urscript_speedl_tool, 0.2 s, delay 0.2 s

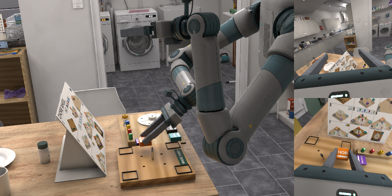R -48 654 1362, -77 63 -11, -14 0 99, 46. L -31 199 1198, -67 14 73, 74 11 66, 128. Base. Camera 738, -2 33 94, 100 6 0

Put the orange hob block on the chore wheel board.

speedl(in_tool([0.043, -0.215, 0.079, 0.00, 0.00, 0.00]), a=5) # right
rq_move(182) # right
speedl(in_tool([0.000, 0.000, 0.000, 0.00, 0.00, 0.00]), a=5) # left
rq_move(0) # left
set_base([0.000, 0.000, 0.00])
